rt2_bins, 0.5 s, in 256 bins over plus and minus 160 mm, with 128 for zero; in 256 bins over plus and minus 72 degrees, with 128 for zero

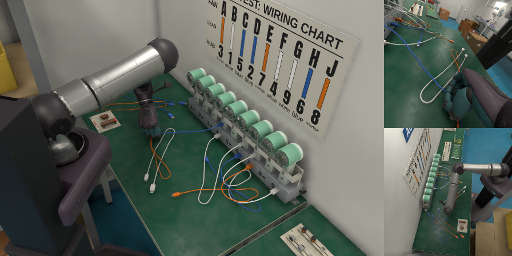R 470 -119 2, 7 -25 -97, -96 -26 0, 0, tips 17 37 107, 20 49 107, 6 43 73, -10 40 65, -21 39 58. Base. Camera -459 -472 901, 73 17 -66, 24 -97 1

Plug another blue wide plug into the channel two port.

0 129 129 144 128 128 128 255 129 131 126 129 125 126 128 128 124 128 128 124 128 128 125 128 128 128
